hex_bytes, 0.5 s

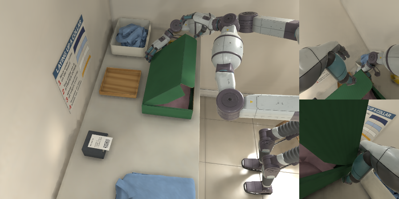R 37 1222 1268, -28 94 -20, -77 -34 -54, 80, tips 21 7 153, 30 108 154, 6 108 154. L 231 929 1201, -46 85 26, 75 53 -40, 84, tips 22 -6 153, 29 -110 154, 6 -110 154. Base. Camera 1290, 0 80 60, 100 0 0

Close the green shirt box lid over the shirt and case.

80080080080080080053A8008008008008008008008008008EFBA463B6C78C86B549F800800800800800800800800800800800800
